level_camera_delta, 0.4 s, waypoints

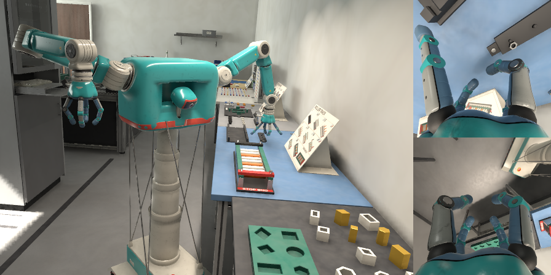R -370 257 1012, 0 100 0, 98 0 18, 49, tips 0 -31 123, 31 0 123, 0 31 123, -31 0 123. L 389 502 1904, 2 100 0, -14 1 99, 23, tips 0 18 111, 92 0 112, 0 -18 111, -90 0 114. Base. Camera 559, 2 27 96, 100 -6 0

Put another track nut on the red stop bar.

R500500500t500500500i500500500m500499500r501500500 L509519569499474500499t500500500i503500497m500500500r495500496 B500500500
